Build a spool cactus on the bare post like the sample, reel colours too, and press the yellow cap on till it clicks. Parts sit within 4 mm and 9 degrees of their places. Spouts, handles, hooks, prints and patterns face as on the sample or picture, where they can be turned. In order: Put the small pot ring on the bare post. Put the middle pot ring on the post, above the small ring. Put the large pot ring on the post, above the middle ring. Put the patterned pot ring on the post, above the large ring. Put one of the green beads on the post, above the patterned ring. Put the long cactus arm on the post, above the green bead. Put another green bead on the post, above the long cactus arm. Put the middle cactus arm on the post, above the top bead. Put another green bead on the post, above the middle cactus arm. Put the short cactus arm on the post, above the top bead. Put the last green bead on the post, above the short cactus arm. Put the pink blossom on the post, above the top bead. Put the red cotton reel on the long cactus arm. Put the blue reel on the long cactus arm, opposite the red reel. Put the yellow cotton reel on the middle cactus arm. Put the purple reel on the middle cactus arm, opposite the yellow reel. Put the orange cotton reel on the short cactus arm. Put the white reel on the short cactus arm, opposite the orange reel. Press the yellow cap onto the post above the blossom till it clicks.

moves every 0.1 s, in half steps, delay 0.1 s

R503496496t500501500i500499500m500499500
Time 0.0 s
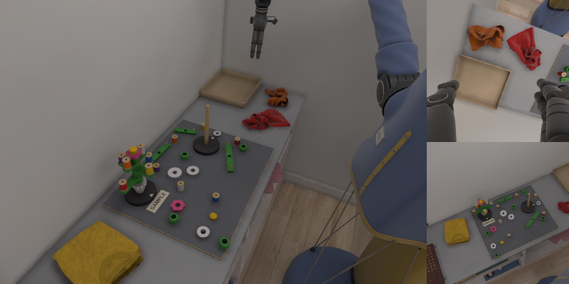C540 R562662636500600500485500401152t500408677i515590678m485590678e666551602

R499498494t500509500i500491500m500491500
R498500489t500512500i500488500m500488500
R493506482500498502500t500511499i500489499m500489499
R489512473499496504500t500508499i500490499m500490499
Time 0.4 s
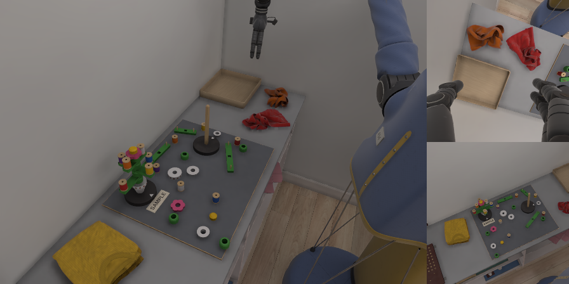C540 R561662634500600500486500401136t500420677i515578678m485578678e666552602

R484518465501492504500t500507500i500489500m500489500
R480524456501488506500t500506500i500488500m500488500
R475528449498486510500t500506500i500488500m500488500
R472530444498484512500t500507500i500488500m500488500
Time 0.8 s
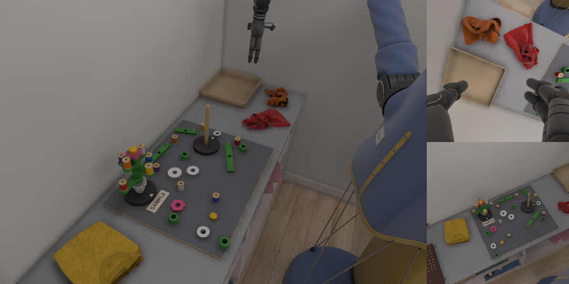C540 R557667627497600500492500400116t500427677i515566678m485566678e666554603

R472532442498484512500t500508500i500488500m500488500
R472534440496484509500t500508500i500488500m500488500
R470534440496484509500t500509500i500488500m500488500
R470534440496484511500t500509500i500488500m500488500
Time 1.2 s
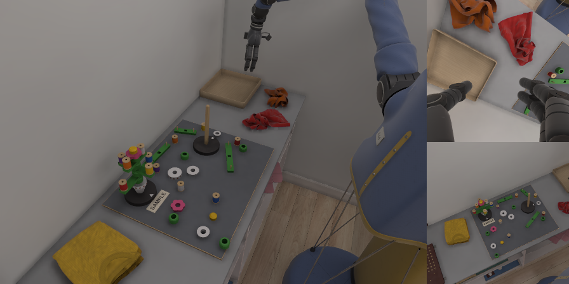C540 R549676612489599497506498400089t500438677i515550678m485550678e666560608

R472534442496482511500t500510500i500488500m500488500
R472536442496482511500t500510500i500488500m500488500
R470534442496484511500t500510500i500495500m500495500
R470534440494484511500t500512500i500495500m500495500
